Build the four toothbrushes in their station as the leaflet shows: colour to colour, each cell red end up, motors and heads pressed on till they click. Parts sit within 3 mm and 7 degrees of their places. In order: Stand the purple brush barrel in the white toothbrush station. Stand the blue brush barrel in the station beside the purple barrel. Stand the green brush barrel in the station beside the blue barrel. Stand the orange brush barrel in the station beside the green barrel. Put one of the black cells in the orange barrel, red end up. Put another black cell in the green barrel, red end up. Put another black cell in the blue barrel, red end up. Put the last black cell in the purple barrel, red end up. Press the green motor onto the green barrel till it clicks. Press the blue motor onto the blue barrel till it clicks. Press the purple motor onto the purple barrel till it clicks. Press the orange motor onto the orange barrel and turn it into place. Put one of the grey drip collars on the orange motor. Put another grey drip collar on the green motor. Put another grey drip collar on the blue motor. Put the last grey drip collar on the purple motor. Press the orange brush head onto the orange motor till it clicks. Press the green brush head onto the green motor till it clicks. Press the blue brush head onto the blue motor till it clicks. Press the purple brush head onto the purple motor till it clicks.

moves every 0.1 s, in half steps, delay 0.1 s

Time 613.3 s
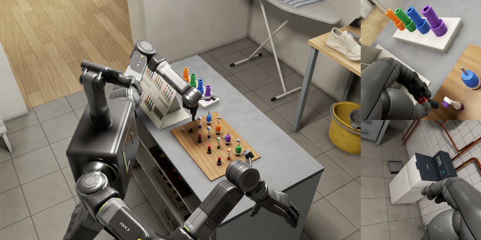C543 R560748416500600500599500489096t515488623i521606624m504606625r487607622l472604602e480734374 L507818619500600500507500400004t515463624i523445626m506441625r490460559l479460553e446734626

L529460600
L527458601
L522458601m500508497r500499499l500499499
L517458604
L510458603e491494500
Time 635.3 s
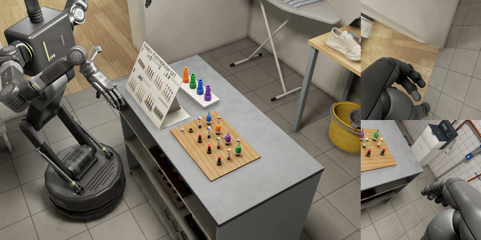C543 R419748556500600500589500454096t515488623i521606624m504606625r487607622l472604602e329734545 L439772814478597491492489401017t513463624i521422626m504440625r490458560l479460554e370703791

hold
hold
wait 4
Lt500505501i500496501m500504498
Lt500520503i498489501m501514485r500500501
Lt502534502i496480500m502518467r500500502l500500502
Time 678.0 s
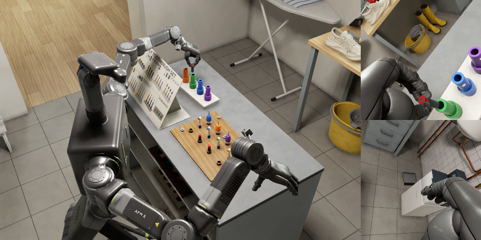C543 R566748442500600500600500505096t515488623i521606624m504606625r487607622l472604602e493734388 L505799690500600500401500484004t515463624i524447625m506442625r490458556l478458551e429743632

hold
hold
hold
L498496496
L500494494i499503499m499509496r500499500
hold
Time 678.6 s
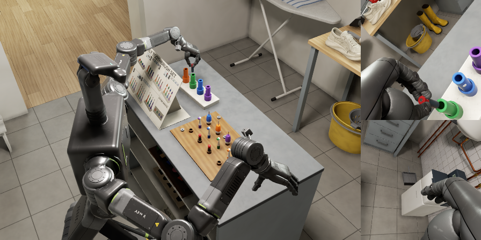C543 R566748442500600500600500505096t515488623i521606624m504606625r487607622l472604602e493734388 L505798690500600500401500484004t515463624i524447625m506442625r490458556l478458551e428742632

hold
hold
L500506497
L501514496503500500500
L501516493504500501500
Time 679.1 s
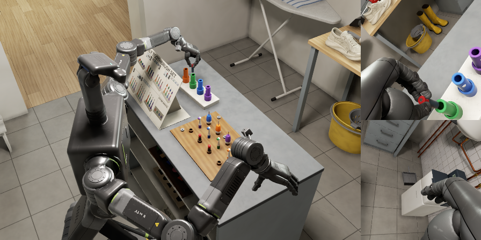C543 R566748442500600500600500505096t515488623i521606624m504606625r487607622l472604602e493734388 L505799689500600501401500484004t515463624i524446625m506442625r490457556l478458551e428742632

L498512496504500501500
L500512497
L500510497
L500510497
L497506497
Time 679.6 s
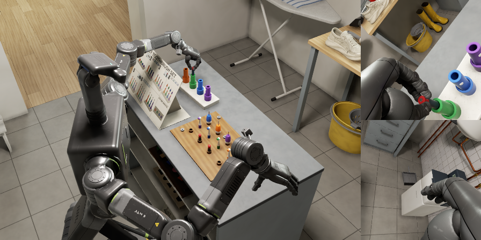C543 R566748442500600500600500505096t515488623i521606624m504606625r487607622l472604602e493734388 L506804689500600503401500484004t515463624i524446625m506442625r490457556l478458551e428743632

L497502497
hold
hold
hold
L500510497
L500522497
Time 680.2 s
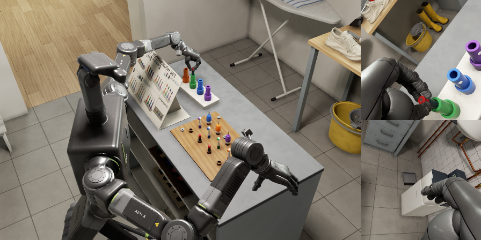C543 R566748442500600500600500505096t515488623i521606624m504606625r487607622l472604602e493734388 L506805689500600503401500484004t515463624i524446625m506442625r490457556l478458551e428743632

L498524499
L498520499
L497516497
L498512496
hold
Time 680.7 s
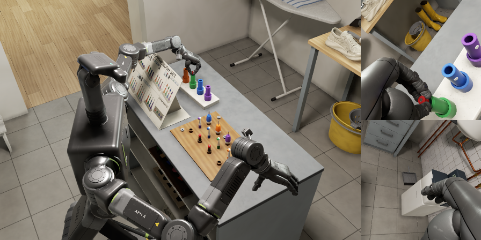C543 R566748442500600500600500505096t515488623i521606624m504606625r487607622l472604602e493734388 L506811689500600503401500484004t515463624i524446625m506442625r490457556l478458551e430746632

L500500497
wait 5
L496496499
hold
hold
hold
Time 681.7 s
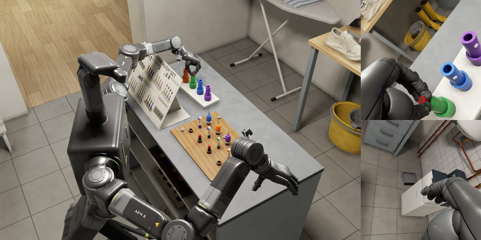C543 R566748442500600500600500505096t515488623i521606624m504606625r487607622l472604602e493734388 L506812689500600503401500484004t515463624i524446625m506442625r490457556l478458551e430746632

L500494497t500495498i499502499m500505498
Lt499500500i500501500m500501500
Lt500501500i500499500m500499500
L497494497t500501500i500498500m500498500
L497492497t500502500i500497500m500498500
L497486497t500503500i500497500m500497500
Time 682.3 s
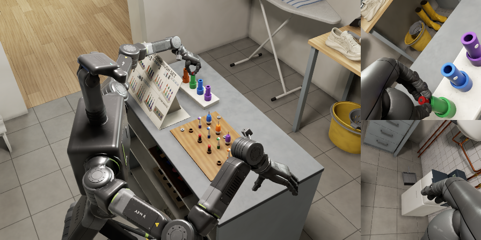C543 R566748442500600500600500505096t515488623i521606624m504606625r487607622l472604602e493734388 L506811689500600503401500484007t515465624i524445625m506440626r490457556l478458551e430746632

L500472494t500508500i500488500m500492500r500502503l500502503
L502460486500502500500t500510500i500486500m500490500r500503504l500501503
L505464457500510500500i500489500m501493500r500502507l501502506
L509476428500518500500l501500504
L510488406500526500500r500500504l500500503
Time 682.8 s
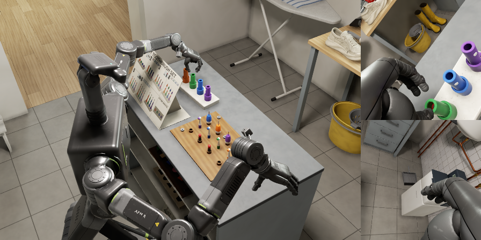C543 R566748443500600500600500505096t515488623i521606624m504606625r487607622l472604602e493734388 L506805685500600503401500487029t515475624i524431625m506430626r490460560l478460554e426742632

L512492394498532499500r500500502l500500502
L511496391498536499500r500500502
L513496398497538500500r500500502
L512496405497538500500l500500501e494502500
L513496408497538500500e499508502
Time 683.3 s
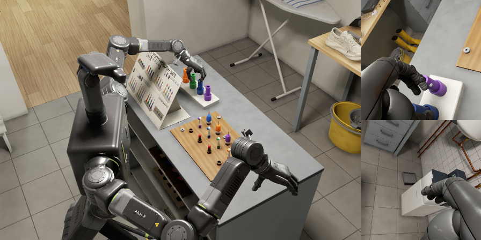C543 R566748442500600500600500505096t515488623i521606624m504606625r487607622l472604602e493734388 L510804657501600502402500519031t515476624i524430625m507430626r490460566l478460558e419735632

L510496414500538500500
L511494417500538500500l501501501
L509496418499538502500
L509496418499538502500
L511496420497538500500
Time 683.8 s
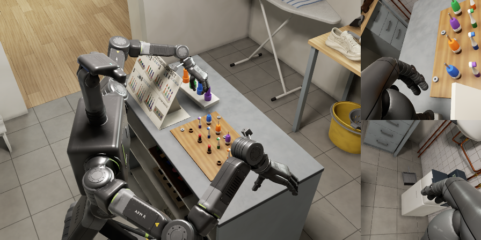C543 R566748442500600500600500505096t515488623i521606624m504606625r487607622l472604602e493734388 L513803637501600502413500549031t515476624i524430625m507430626r490460566l479461560e420736632

L509496421498538499500
L509494421500538500500
L509496421499538502500
L511498420499538502500
L509500418500538500500
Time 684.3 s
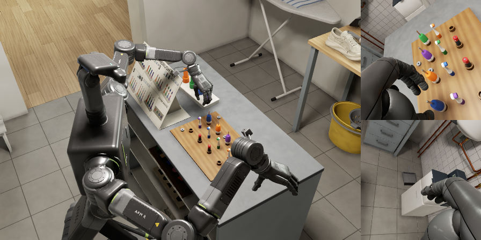C543 R566748442500600500600500505096t515488623i521606624m504606625r487607622l472604602e493734388 L516803614501600501438500578031t515476624i524430625m507430626r490460566l479461560e428743632

L509502418500538500500
L510504414499538502500
L511508410499538502500e552528489
L510514408500536500500e554526486
L511522407500536500500
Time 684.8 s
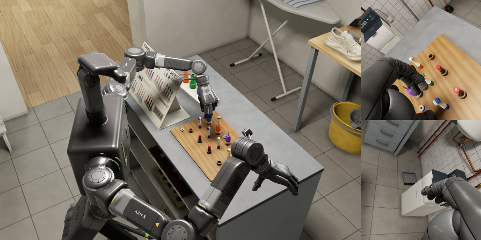C543 R566748442500600500600500505096t515488623i521606624m504606625r487607622l472604602e493734388 L519805594500600500465500594031t515476624i524430625m507430626r490460566l479461560e438749630

L512532405500536500500
L510542414500532500500
L506550431500526500500
L502550457500518500500
L501544474500514500500
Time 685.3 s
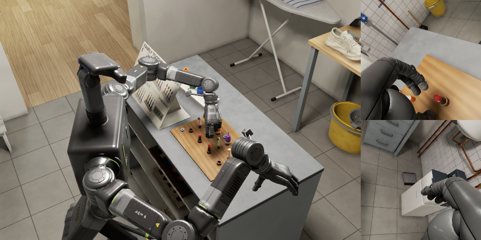C543 R566748442500600500600500505096t515488623i521606624m504606625r487607622l472604602e493733388 L522814572500600500495500600031t515476624i524430625m507430626r490460566l479461560e453759624

L499538489
L497530495
L497518497
hold
hold
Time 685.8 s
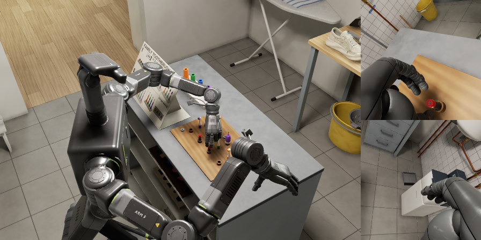C543 R566748442500600500600500505096t515488623i521606624m504606625r487607622l472604602e493733388 L522824568500600500501500600031t515476624i524430625m507430626r490460566l479461560e456764621

hold
hold
hold
L499498502
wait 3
L500512497t500495500i500504500m500506500
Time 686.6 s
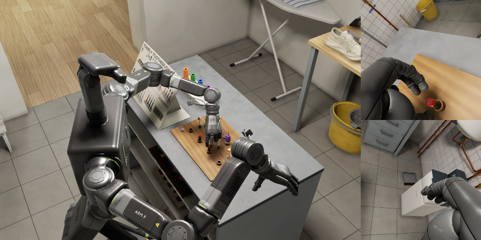C543 R566748442500600500600500505096t515488623i521606624m504606625r487607622l472604602e493733388 L522824569500600500501500600031t515476624i524430625m507430626r490460566l479461560e456764621

L500524497
L500526497i500504500m500506500
L498522499t500496500i500504500m500506500
L498512499t500496500i500504500m500506500
Li500504500m500506499
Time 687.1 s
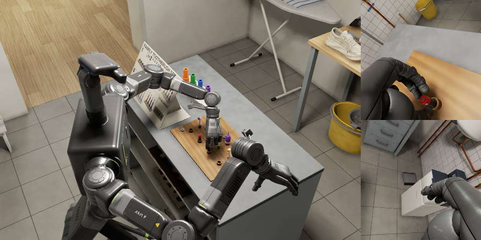C543 R566748442500600500600500505096t515488623i521606624m504606625r487607622l472604602e493733388 L523830568500600500501500600017t515470624i524436625m507439626r490460566l479461560e457767620

Lt500496500i500504500m500506499
Lt500496500i500504500m500505500
Lt500496500i500505500m500505500
Lt500501500i500505500m500499500
Li500505500
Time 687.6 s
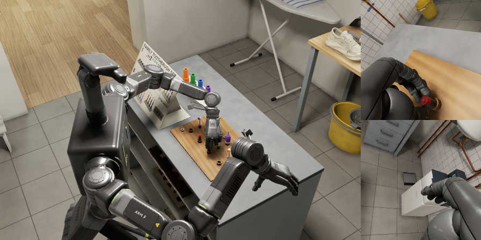C543 R566748442500600500600500505096t515488623i521606624m504606625r487607622l472604602e493733388 L523830568500600500501500600008t515467625i524442625m507444626r490460566l479461560e457767620

L497496500
L497484500t501492498i499501499m500504499r500500499
L498470499t501489497i499501499m499506498r500500497l500500497
L499450504500498500500t501491498i499500499m499505499
L498436511500492500500i499503499r500500497l501500497
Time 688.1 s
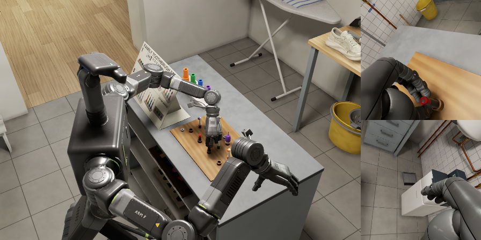C543 R566748442500600500600500505096t515488623i521606624m504606625r487607622l472604602e493733388 L523824569500600500500500600006t515465624i524443625m506444626r490460564l479461557e456765621

L495426533500484500500t500492498m500506498r500500497l501499498
L493426554500476500500i499505498m500506497l501499498e463454528
L491434579500470500500t500491497r500500497l500500498
L491446590500464500500r500500497l500500498
L492462593499462502500l500500498
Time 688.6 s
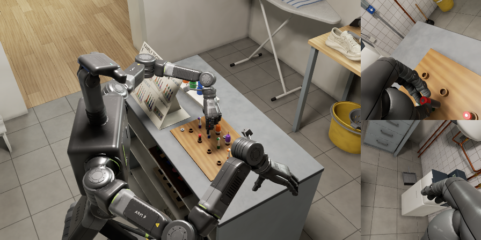C543 R566748442500600500600500505096t515488623i521606624m504606625r487607622l472604602e493733388 L522808582500600501481499598006t516465624i524444625m506445626r490460560l479460555e448756626

L491472590499462502500t500490497i499504499m500506497r500499497l500499498
L493478589500462500500l500499498
L493482586501462498500
L491486582501462498500t499490497r500499499l500499499
L491488582500462500500
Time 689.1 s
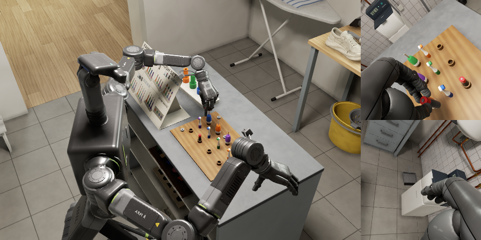C543 R566748442500600500600500505096t515488623i521606624m504606625r487607622l472604602e493733388 L520802608500600500445500584006t516465624i524444625m507445626r490459557l478459552e433746631

L491490582500462500500t499489497m499507497r500499499
L492492580500464500500r500499499
L492490580503464500500i499505498
L492490583503462500500r499499499
L492492583500462500500m500508496
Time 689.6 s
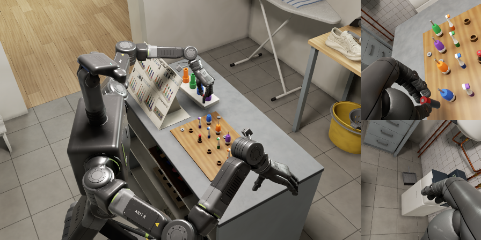C543 R566748443500600500600500505096t515488623i521606624m504606625r487607622l472604602e493733388 L518801628500600500422500563005t515465624i523444625m506445626r490458556l478458551e427742632

L492492583500462500500t500488496
L491492590501462498500
L489490593503462500500
L489490599502462501500
L491490600500466500500
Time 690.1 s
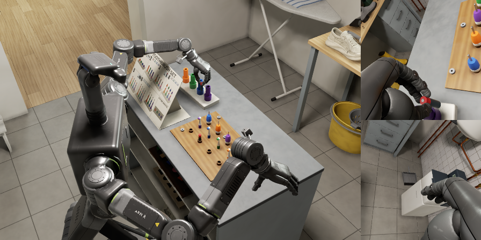C543 R566748442500600500600500505096t515488623i521606624m504606625r487607622l472604602e493733388 L516799656500600500404500528005t515465624i524444625m506445626r489457556l478458551e425740632

L493492591501472498500
L493494576503478500500
L495498559503486500500
L495504540500492500500
L496512523500496500500
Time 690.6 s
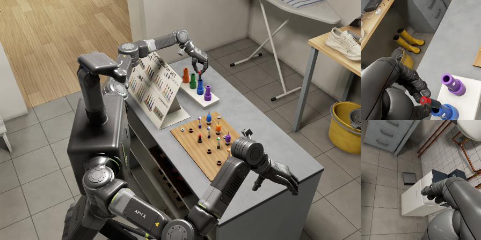C543 R566748442500600500600500505096t515488623i521606624m504606625r487607622l472604602e493734388 L515799675500600499401500511005t515465624i524444625m506445626r489457556l478458551e432745632

L498516509
L499510502
hold
hold
hold
hold
